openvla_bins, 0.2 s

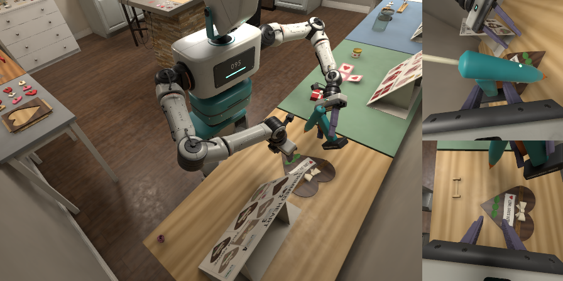R 316 62 988, 40 41 82, 60 56 -57, 54. L 481 -23 956, -22 96 -18, -33 10 94, 48. Base. Camera 912, -9 -66 -75

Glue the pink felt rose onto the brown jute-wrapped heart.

92 130 101 133 137 131 107 128 128 128 128 128 128 93 128 128 128
